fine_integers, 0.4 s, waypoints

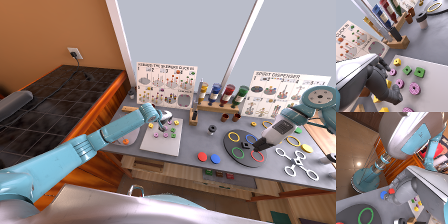R 347 -313 202, 0 0 -100, -59 81 0, 10, tips 15 29 124, 16 65 125, 6 44 74. L 495 80 57, -1 0 -100, -88 48 1, 29, tips 16 -16 107, 16 -77 107, 6 -44 74. Base. Head 9 49. Camera 111 12 621, 65 10 -75, 15 -99 0
34717,-31301,20228,9743,-29864,37,1021,1532,2894,12438,1552,6462,12547,612,4368,7448,49529,8024,5735,15978,-26961,-45,2936,1564,-1603,10713,1603,-7712,10726,629,-4365,7396,0,0,0,1490,8492

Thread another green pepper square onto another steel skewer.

34717,-31310,20219,9740,-29869,19,1036,1448,2897,12485,1486,6485,12585,605,4362,7392,49349,3584,4498,15538,-27247,-23,2896,1575,-1607,10710,1635,-7640,10715,631,-4369,7366,1,-2,0,1505,8498
